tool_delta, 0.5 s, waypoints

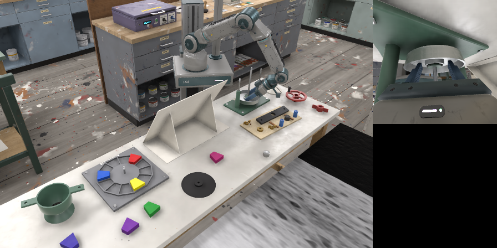R 357 902 1548, -68 70 22, -32 0 -95, 66. Base. Camera 952, 0 58 82, 100 0 0

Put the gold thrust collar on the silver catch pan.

R444500430 B500500500
